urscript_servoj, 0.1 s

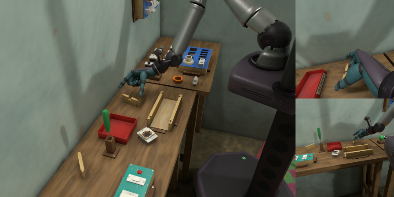R joints 6 62 37 111 -24 -35 38, 510 348 77, -8 81 -58, 100 10 -1, 70, tips 15 -11 123, 15 104 124, 6 43 73, -10 41 62, -21 39 56. Torso joints 703. Camera -138 954 682, 54 -60 -60, -75 -66 -2
servoj([0.1054, 1.0876, 0.6441, 1.9444, -0.4114, -0.6185, 0.6631])
rq_move(69)
set_thumb([0.015, -0.011, 0.123])
set_index([0.015, 0.104, 0.124])
set_middle([0.006, 0.043, 0.073])
set_ring([-0.010, 0.041, 0.062])
set_little([-0.021, 0.039, 0.056])
set_torso([0.703])

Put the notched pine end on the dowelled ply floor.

servoj([0.1140, 1.0449, 0.6601, 1.9611, -0.3983, -0.5973, 0.6741])
rq_move(66)
set_thumb([0.015, -0.012, 0.124])
set_index([0.016, 0.106, 0.124])
set_middle([0.006, 0.043, 0.074])
set_ring([-0.010, 0.040, 0.063])
set_little([-0.021, 0.039, 0.058])
